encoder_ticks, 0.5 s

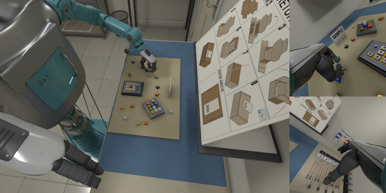R joints 126 54 -80 97 -92 97 -137, 472 -287 529, 0 0 -100, 100 0 0, 96, tips 15 -12 123, 21 106 124, 4 106 125. L joints -9 54 -3 109 53 -47 14, 400 360 45, -2 -19 -98, -100 10 0, 2, tips 17 -34 106, 18 -58 108, 6 -44 74. Torso joints 404. Base. Camera 628 -307 818, -20 52 -83, 95 32 -3
3479,2664,1141,3152,1002,3148,484,96,15,-12,123,21,106,124,4,106,125,1940,2657,2008,3285,2650,1510,2210,2,17,-34,106,18,-58,108,6,-44,74,404,0,0,2048

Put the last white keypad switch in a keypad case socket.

3479,2664,1141,3152,1002,3148,484,96,15,-12,123,21,106,124,4,106,125,1950,2630,1986,3328,2493,1455,2271,1,18,-35,107,18,-59,108,6,-44,74,404,0,0,2048
